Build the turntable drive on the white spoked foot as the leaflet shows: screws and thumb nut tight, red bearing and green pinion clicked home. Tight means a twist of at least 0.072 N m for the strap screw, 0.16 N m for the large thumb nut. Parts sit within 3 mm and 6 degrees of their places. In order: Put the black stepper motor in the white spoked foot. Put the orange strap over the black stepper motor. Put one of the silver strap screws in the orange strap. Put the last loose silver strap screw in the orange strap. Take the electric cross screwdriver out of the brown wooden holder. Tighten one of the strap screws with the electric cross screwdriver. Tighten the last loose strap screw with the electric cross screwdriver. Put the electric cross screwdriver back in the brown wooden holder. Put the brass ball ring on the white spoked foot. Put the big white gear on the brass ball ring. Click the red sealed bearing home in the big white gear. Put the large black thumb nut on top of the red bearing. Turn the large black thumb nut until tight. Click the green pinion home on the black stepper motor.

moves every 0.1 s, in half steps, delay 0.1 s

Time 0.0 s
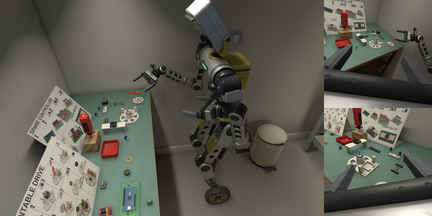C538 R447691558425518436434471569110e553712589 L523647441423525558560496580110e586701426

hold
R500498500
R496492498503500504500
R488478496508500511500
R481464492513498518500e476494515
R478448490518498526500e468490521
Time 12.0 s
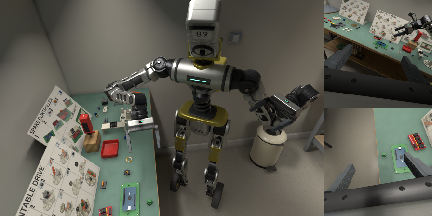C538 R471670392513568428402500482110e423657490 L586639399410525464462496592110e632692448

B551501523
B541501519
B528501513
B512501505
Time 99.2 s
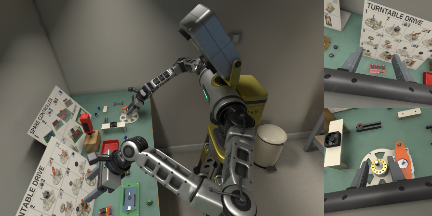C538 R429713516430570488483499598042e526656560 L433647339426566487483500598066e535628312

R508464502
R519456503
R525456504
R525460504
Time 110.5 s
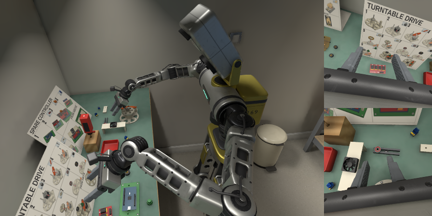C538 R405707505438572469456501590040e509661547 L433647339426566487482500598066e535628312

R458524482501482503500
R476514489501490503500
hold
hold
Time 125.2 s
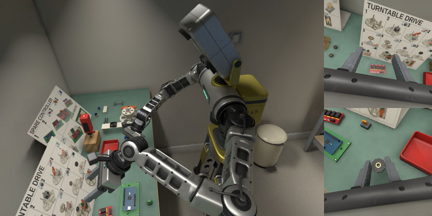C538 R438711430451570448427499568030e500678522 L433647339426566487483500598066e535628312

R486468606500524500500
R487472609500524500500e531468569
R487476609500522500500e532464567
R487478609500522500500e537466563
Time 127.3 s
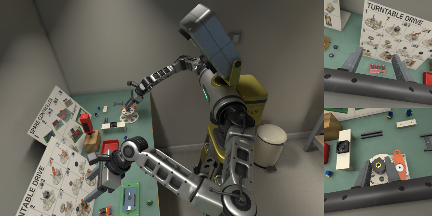C538 R429703516430570488482499598030e528653561 L433647339426566487483500598066e535628312

R501512498
R500512500
R500512500
R500510500
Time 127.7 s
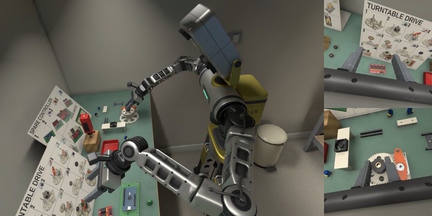C538 R429705516430570488482499598030e528654561 L433647339426566487483500598066e535628312

R500506500
hold
hold
R500502500500500500514
hold
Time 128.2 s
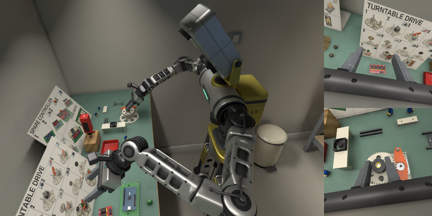C538 R429706516430570488482500598030e528654560 L433647339426566487483500598066e535628312

hold
hold
R500502500503498495500
R500504500508492481500
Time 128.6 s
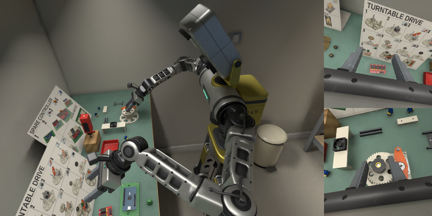C538 R429707516430571488482499598044e528655560 L433647339426566487483500598066e535628312

R500504500512488470500
R501504498512488465500
R503504499512486465500
R503502499511486467500
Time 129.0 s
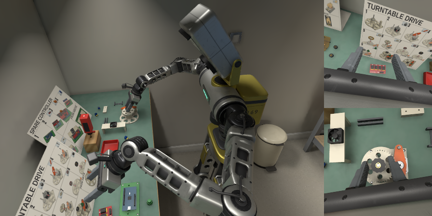C538 R429708516448585489474497596044e522655558 L433647339426566487482500598066e535628312

R503502499511488467500
R503502499512488465500
R504502502512488465500
R504500502511488467500
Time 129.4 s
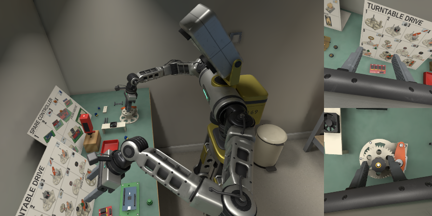C538 R430708516469595492464496593044e512656552 L433647339426566487482500598066e535628312

R504500502511486467500
R502500501511486467500
R502500501509490475500
R502498501507496488500
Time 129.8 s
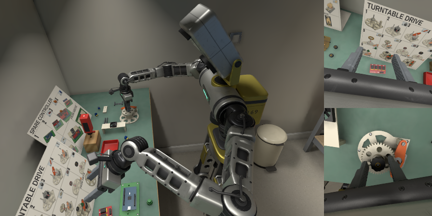C538 R430708517494600498454500589044e501656544 L433647339426566487482500598066e535628312

R502500501
hold
hold
hold
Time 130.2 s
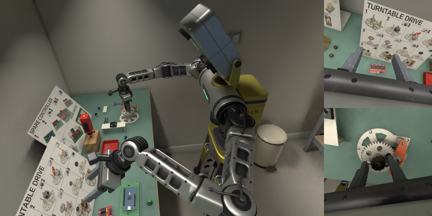C538 R431708517500600500453500588044e498655541 L433647339426566487483500598066e535628312

R500500500500458500500
R499500502500416500500
R499500502500400500500
R500500500500398500500
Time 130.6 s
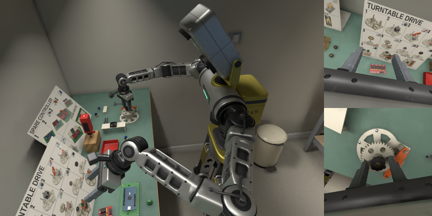C538 R430708517500600500428500570044e498654542 L433647339426566487483500598066e535628312

R500498500500398500500
R500500500500398500500
R500500500500398500500
R500500500500404500500
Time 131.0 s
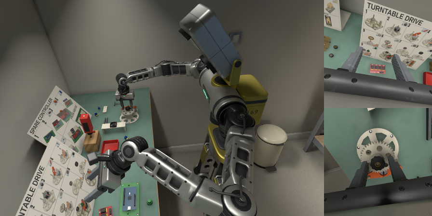C538 R431708517500600500400500491044e498653542 L433647339426566487483500598066e535628312

R500500500500440500500
R500500500
hold
R500500500500500500460
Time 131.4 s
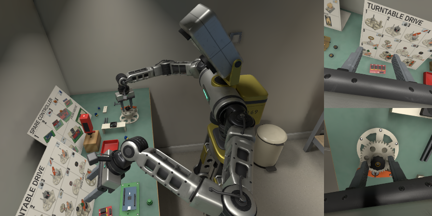C538 R430708517499600500410500456044e498652543 L433647339426566487483500598066e535628312

R500500500500500500460
R500500500500500500469
hold
R500500500500508500500
R500500500500544500500
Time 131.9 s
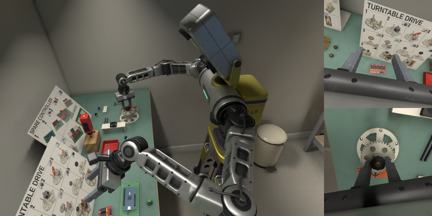C538 R431708517500600500410500456031e498652543 L433647339426566487483500598066e535628312

R500500500500582500500
R498500499500600500500
R498500499499604502500
R498500499499606502500
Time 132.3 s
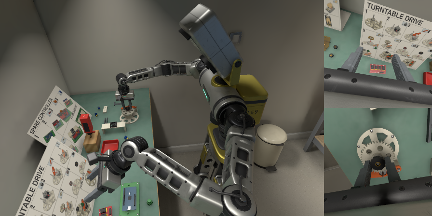C538 R431708517500600501400500506031e498653542 L433647339426566487483500598066e535628312

R498500499500606500500
R498500499499604502500
R498500499499604502500
R498500499499604502500
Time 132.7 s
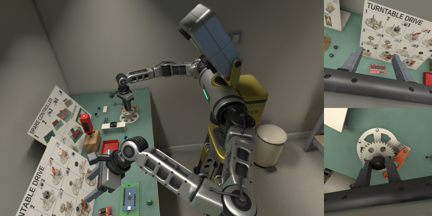C538 R431708517500600500434500575031e498654542 L433647339426566487483500598066e535628312

R498500499499604502500
R497500501499604502500
R497500501500606500500
R497500501500606500500
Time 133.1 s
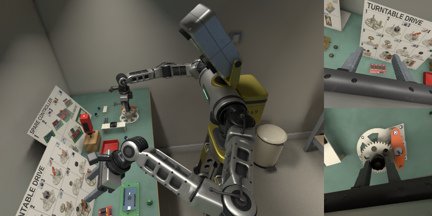C538 R431708517500600500496500600031e499656541 L433647339426566487483500598066e535628312

R497500501499604502500
R497500501499604502500
R497500501499606502500
R497500501499606502500
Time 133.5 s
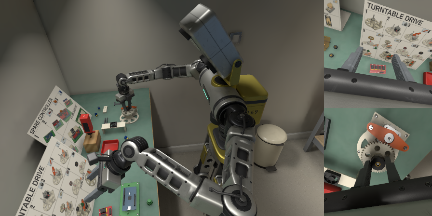C538 R431708517500600500575500566031e499658540 L433647339426566487483500598066e535628312

R499500502499604502500
R499500502499604502500
R499500502500604500500
R499500502500604500500e501518489
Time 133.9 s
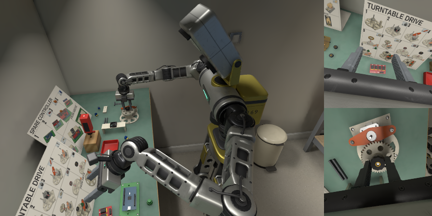C538 R431708516500600500600500494031e499660539 L433647339426566487483500598066e535628312

R499500502500598500500
R499500502500562500500
hold
R499500502500504500500
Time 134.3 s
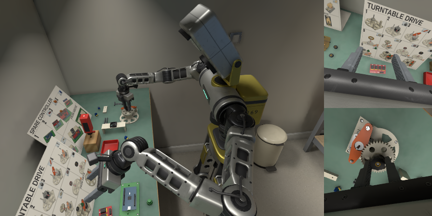C538 R430708517500600500575500434031e499663537 L433647339426566487483500598066e535628312

hold
hold
R499500502500498500514
R501500503500498500509
